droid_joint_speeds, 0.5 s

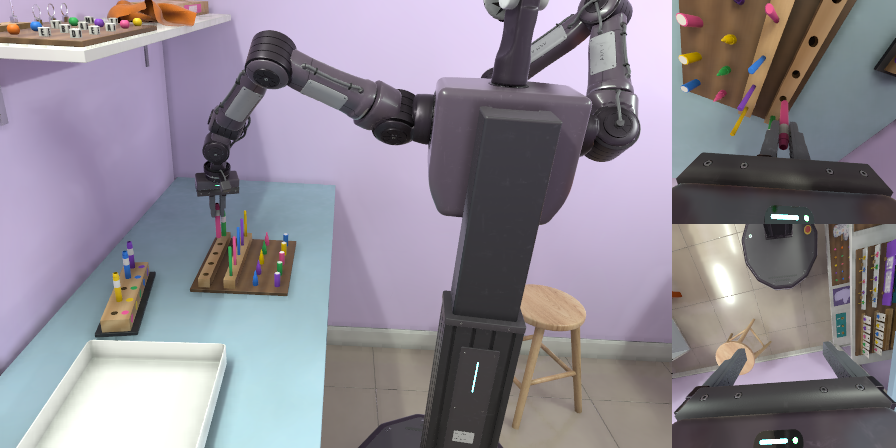R joints 144 2 -132 118 -32 33 -158, 376 -4 243, 0 0 -100, 0 100 0, 110. L joints 40 124 -88 95 -30 19 104, 191 700 140, 22 12 -97, -47 88 0, 13. Torso joints 771. Base. Camera -1087 207 730, 90 11 -42, 14 -99 5

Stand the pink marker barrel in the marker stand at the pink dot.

[0.00, 0.00, 0.00, -0.01, 0.00, 0.00, 0.00, 0.00, 0.15, 0.38, -0.22, 0.01, -0.06, 0.12, 0.25, 0.92, 0.000, 0.000, 0.000, 0.000]
